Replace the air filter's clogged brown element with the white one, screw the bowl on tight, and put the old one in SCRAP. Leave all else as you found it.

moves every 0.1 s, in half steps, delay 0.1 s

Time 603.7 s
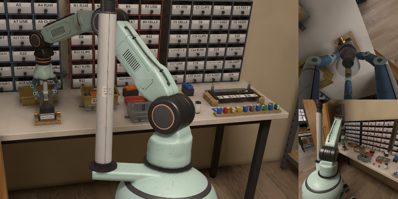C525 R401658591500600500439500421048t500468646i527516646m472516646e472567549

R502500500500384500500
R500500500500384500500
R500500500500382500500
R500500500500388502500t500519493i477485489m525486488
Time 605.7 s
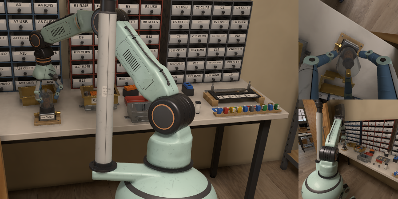C525 R401658591500600500401500488062t500461647i534520646m467519646e472567549

R500500500500606500500
R500500500500608500500
R500500500500608500500
R500500500500604500500t500507500i494497500m505498501
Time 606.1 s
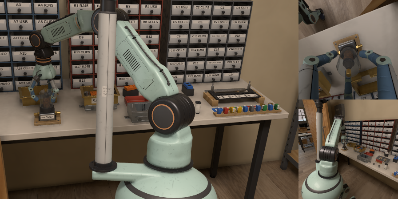C525 R401658591500600500424500565062t500461647i534520647m467519646e472567549

R500500500500584500500t500513500i489494500m510495501
R500500500500562500500t500513500i489493500
R500500500500532500500t500501499i498499499m502499499
R500500500500510500500t500510496i486492494m513492494
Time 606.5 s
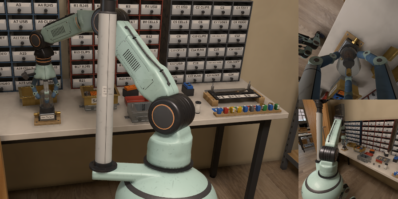C525 R401658591500600500471500596051t500468648i530517648m471518648e472567549

Rt500520491i473485486m525484487
Rt500527487i465481480m532480481
Ri466482481
hold
Rt500525489
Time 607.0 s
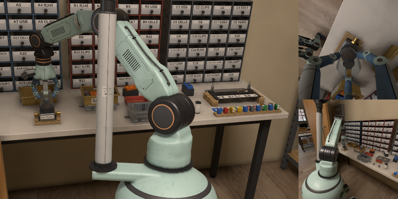C525 R401658590500600500473500596048t500470646i528516646m472516646e472567549

R500496500
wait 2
R500496502500466500500
R500496502500432500500
R500496502500412500500
R500496500498400500500
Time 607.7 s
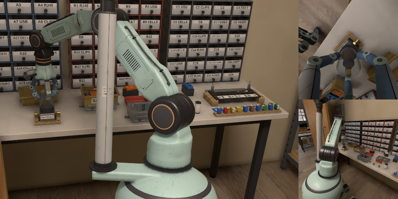C525 R401658591500600500450500587048t500469646i528516646m472516646e472567549

R500496500498396500500
R500496500500394502500
R500494500500392502500
R500494500500396500500i467482481m533483482
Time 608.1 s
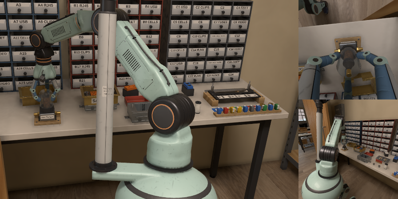C525 R401658591500600500403500526048t500470646i528516646m471516646e472567549

R500496500500394500500
R500496498500396500500
R500496498500394500500
R500496498500394500500
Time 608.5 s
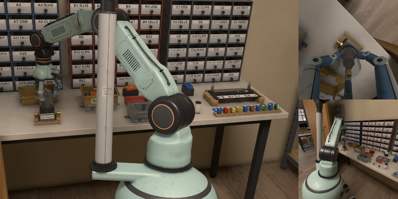C525 R401658591500600500414500449048t500470646i528516646m472516646e472567549

R500494498500396502500
R500496498500396502500
R500496496500394500500
R502494496500396500500
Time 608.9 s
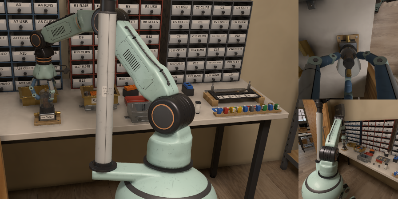C525 R401658591499600500477500403048t500470646i528516646m472516646e472567549

R502496498500396500500
R502496498500398500500t500519493i474486488m526487488
R502494498500414500500t500507498i491495497m509495497
R502496498500442500500t500499500i501500500m499500500
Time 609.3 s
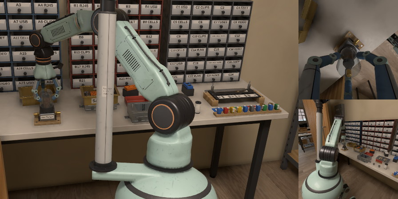C525 R401658591500600500553500415048t500469646i528516646m472516646e472567549

R502496498500490500500t500497500i503502500m498502500
R502496498500536500500t500496500i504502500m496503500
R502498498500574500500t500495500i505503500m496503500
R502500500500598500500t500495500m497502500
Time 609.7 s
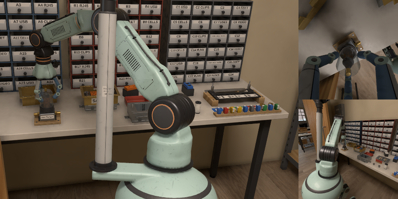C525 R401657591500600500562500422055t500465647i531517647m469518646e472567549

R500502500498606500500t500496500i502501500
R500502500498608500500t500499500
R500500500500606498500
R500500500500608498500
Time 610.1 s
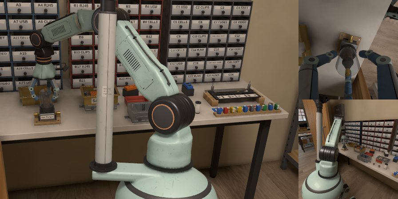C525 R401657591499600500489500401063t500460647i534519647m466519646e472567549

R500500500500610498500
R500500500500608500500
R500500500500608500500
R500500500500606500500
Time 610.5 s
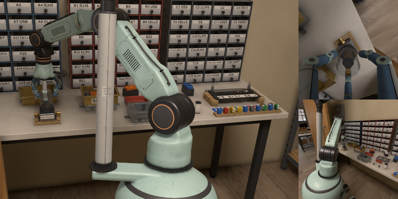C525 R401657591500600500419500441062t500461647i534519647m466519646e472567549

R500500500500610498500
R500500500500608498500
R500500500500608500500
R500500500500608500500
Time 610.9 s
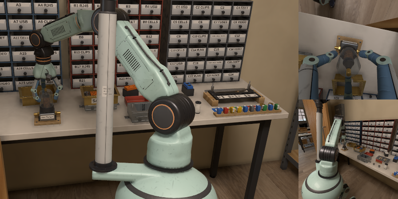C525 R401657591500600500402500519062t500461647i534519647m466519646e472567549

R500500500500606500500
R500500500500602500500t500506500i495497500m505497500
R500500500500584500500t500512500i489494500m510494500
R500500502500562500500t500512500m510494500
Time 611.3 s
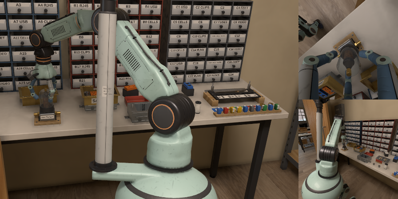C525 R401657591500600500438500579062t500461647i534519647m466519646e472567549

R500500500500534500500t500505500i495498500m504498500
R500500500t500509496i486494494m512493495
Rt500519492i474487487m524485488
Rt500526487i466482479m533480480
